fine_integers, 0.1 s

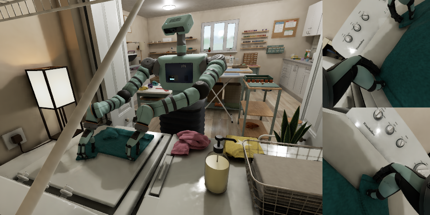R 665 -270 27, 0 0 -100, 100 0 0, 30, tips 12 18 104, 18 61 105, 4 61 105. L 606 -58 25, 0 0 -100, -98 19 0, 23, tips 13 -21 104, 18 -57 105, 3 -57 105. Base. Camera 1094 303 470, -86 -38 -35, -38 92 -6
66453,-26977,2673,-22182,-22225,79,3036,1248,1798,10436,1753,6091,10507,354,6098,10490,60625,-5845,2512,20006,-24217,41,2342,1257,-2126,10420,1810,-5720,10528,327,-5737,10482,0,0,0

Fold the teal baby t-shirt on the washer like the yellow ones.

66300,-26996,2456,-22178,-22218,86,2124,1248,2289,10435,1753,5703,10507,354,5709,10490,60360,-5733,2134,20004,-24216,24,1484,1257,-2531,10424,1809,-5236,10530,326,-5351,10485,7,-5,1
